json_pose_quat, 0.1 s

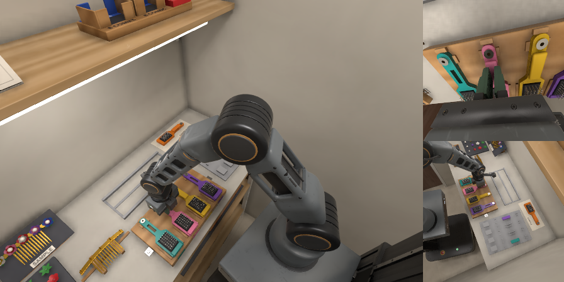R 433 191 57, 0 0 -100, 17 -99 0, 8. Base. Camera 89 321 759, 47 -49 -73, -71 -70 1
{"arm": {"position": [0.433, 0.191, 0.057], "rotation": [0.001, -0.997, -0.084, -0.001], "gripper": 0.008}, "base": [0.000, 0.000, 0.000]}

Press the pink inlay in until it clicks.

{"arm": {"position": [0.434, 0.189, 0.071], "rotation": [0.001, -0.997, -0.083, -0.004], "gripper": 0.009}}
